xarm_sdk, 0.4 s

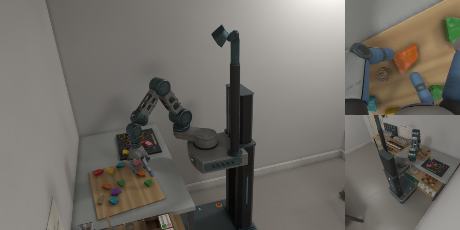R 487 29 51, -1 0 -100, 89 46 -1, 48, tips 0 -33 158, 124 0 138, 0 34 158, -124 0 139. Base. Camera 544 1517 1042, -17 -90 -41, -97 22 -8
arm.set_servo_cartesian([487.3, 29.3, 51.4, -179.6, 0.0, 117.5])
arm.set_gripper_position(255)
arm.move_thumb(0.0, -33.3, 157.5)
arm.move_index(123.9, 0.0, 138.3)
arm.move_middle(0.0, 33.8, 157.6)
arm.move_ring(-123.6, 0.0, 138.6)
base.move(0.0, 0.0, 0.0)

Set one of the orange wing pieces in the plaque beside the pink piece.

arm.set_servo_cartesian([488.3, 34.7, 48.5, -180.1, 0.0, 116.7])
arm.move_thumb(0.0, -32.8, 157.3)
arm.move_index(123.9, 0.0, 138.2)
arm.move_middle(0.0, 33.6, 157.6)
arm.move_ring(-123.2, 0.0, 139.0)
